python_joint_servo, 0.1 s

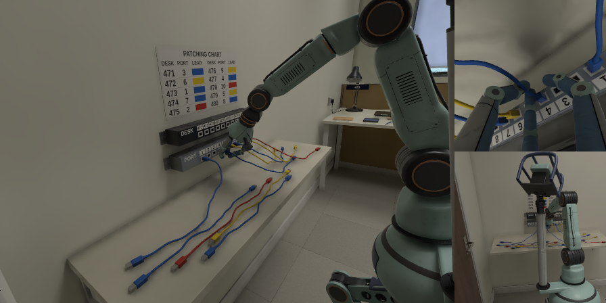R joints -9 5 110 -14 21 -3, 541 71 115, 55 3 -84, 77 37 52, 15, tips 0 -9 147, 26 15 147, -7 4 147. Torso joints 125. Base. Camera 43 728 413, 57 -75 -33, -80 -59 -6
arm.servo_j([-0.162, 0.084, 1.913, -0.238, 0.371, -0.046])
arm.gripper.move(0.015)
arm.move_thumb(0.000, -0.009, 0.147)
arm.move_index(0.026, 0.015, 0.147)
arm.move_middle(-0.007, 0.004, 0.147)
torso.move(0.125)
base.move(0.000, 0.000, 0.000)

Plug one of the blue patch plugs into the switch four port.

arm.servo_j([-0.156, 0.047, 1.928, -0.235, 0.391, -0.059])
arm.gripper.move(0.030)
arm.move_thumb(0.000, -0.008, 0.146)
arm.move_middle(-0.015, 0.026, 0.151)
